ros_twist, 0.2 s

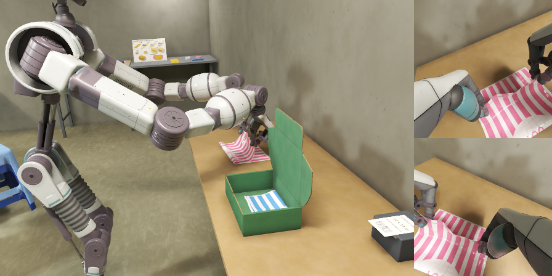R 818 -43 75, -40 19 -90, 92 3 -40, 0, tips 21 50 154, 25 67 156, 9 55 81. L 810 139 70, -39 -20 -90, -92 -1 40, 0, tips 21 -47 154, 25 -64 155, 9 -55 81. Base. Camera 406 -1452 666, 13 93 -36, 99 -15 -5

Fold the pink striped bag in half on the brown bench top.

right_twist: {linear: {x: 0.067, y: 0.003, z: -0.085}, angular: {x: 0.00, y: 0.38, z: -0.03}}
right_gripper: {position: 0.000}
right_thumb: {thumb_x: 0.000, thumb_y: 0.000, thumb_z: 0.000}
right_index: {index_x: 0.000, index_y: 0.000, index_z: 0.000}
right_middle: {middle_x: 0.000, middle_y: 0.000, middle_z: 0.000}
left_twist: {linear: {x: 0.067, y: 0.001, z: -0.080}, angular: {x: -0.02, y: 0.37, z: -0.01}}
left_gripper: {position: 0.000}
left_thumb: {thumb_x: 0.000, thumb_y: 0.000, thumb_z: 0.000}
left_index: {index_x: 0.000, index_y: 0.000, index_z: 0.000}
left_middle: {middle_x: 0.000, middle_y: 0.000, middle_z: 0.000}
cmd_vel: {linear: {x: 0.000, y: 0.000}, angular: {z: 0.00}}
